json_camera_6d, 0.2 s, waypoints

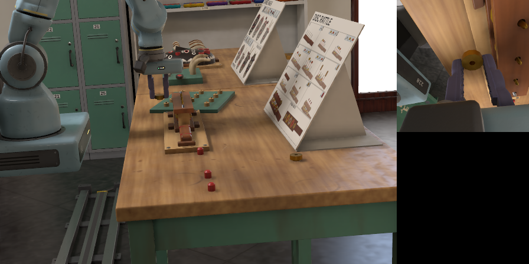R -114 -99 1715, 6 97 24, 100 -5 -6, 24. Base. Camera 405, -6 -97 -25
{"arm": {"position": [-0.114, -0.099, 1.715], "rotation": [0.042, -0.244, 0.969, 0.997, -0.047, -0.055], "gripper": 0.024}, "base": [0.000, 0.000, 0.000]}

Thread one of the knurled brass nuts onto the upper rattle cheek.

{"arm": {"position": [-0.100, -0.113, 1.726], "rotation": [-0.375, -0.203, 0.904, 0.925, -0.146, 0.351], "gripper": 0.000}, "base": [0.000, 0.000, 0.000]}
